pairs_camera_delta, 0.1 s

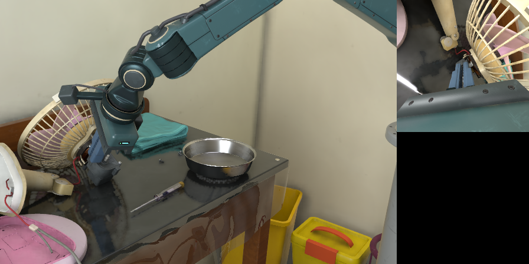R -183 38 879, -43 61 66, -33 -79 51, 5. Camera 426, 4 -94 -35

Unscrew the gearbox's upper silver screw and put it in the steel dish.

position x=+2 y=+0 z=+0 rotation rx=+9.5 ry=-12.9 rz=-14.2 grip=-5
